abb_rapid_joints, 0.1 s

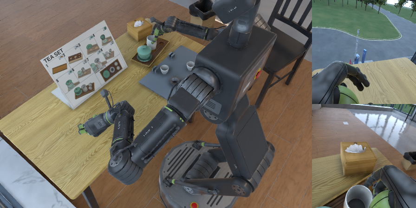R joints 34 31 -32 77 12 -61 82, 631 -298 101, 31 29 -91, 68 -73 0, 36, tips 15 12 125, 15 80 125, 7 45 63, -10 42 56, -22 41 51. L joints 14 68 -48 122 -3 -84 161, 442 403 154, 71 -4 -70, -6 -100 0, 31, tips 15 -24 124, 24 -70 125, 6 -70 125, -10 -40 66, -21 -39 60. Torso joints 450. Base. Camera -215 751 1158, 38 -49 -78, -78 -62 1
T_ROB_R: MoveAbsJ [33.7,30.8,-32.3,77.1,12.4,-60.7,81.8], vmax, fine, tool0;
T_ROB_R: g_MoveTo 35.5;
T_ROB_R: Set_thumb [15.2,12.0,124.6];
T_ROB_R: Set_index [15.0,79.8,125.4];
T_ROB_R: Set_middle [6.7,45.1,62.6];
T_ROB_R: Set_ring [-9.7,42.0,56.0];
T_ROB_R: Set_little [-22.0,41.4,50.7];
T_ROB_L: MoveAbsJ [14.2,67.8,-48.2,121.9,-3.2,-83.8,161.5], vmax, fine, tool0;
T_ROB_L: g_MoveTo 30.7;
T_ROB_L: Set_thumb [15.0,-24.0,124.2];
T_ROB_L: Set_index [23.6,-69.6,125.3];
T_ROB_L: Set_middle [6.1,-69.7,125.0];
T_ROB_L: Set_ring [-9.8,-40.4,65.8];
T_ROB_L: Set_little [-21.5,-39.4,59.5];
Set_torso [450.1];
Set_base [0.0,0.0,0.0];

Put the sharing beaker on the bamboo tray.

T_ROB_R: MoveAbsJ [33.6,30.7,-32.5,76.7,12.4,-60.3,81.6], vmax, fine, tool0;
T_ROB_R: g_MoveTo 20.2;
T_ROB_R: Set_thumb [16.1,27.3,123.2];
T_ROB_R: Set_index [16.7,64.3,123.2];
T_ROB_R: Set_middle [6.7,44.3,63.1];
T_ROB_R: Set_ring [-9.8,42.2,55.8];
T_ROB_R: Set_little [-21.7,41.4,50.6];
T_ROB_L: g_MoveTo 30.8;
T_ROB_L: Set_thumb [14.7,-23.6,124.1];
T_ROB_L: Set_index [23.6,-69.5,125.3];
T_ROB_L: Set_middle [6.6,-69.6,125.0];
T_ROB_L: Set_ring [-9.9,-40.5,65.4];
T_ROB_L: Set_little [-21.3,-39.5,59.7];
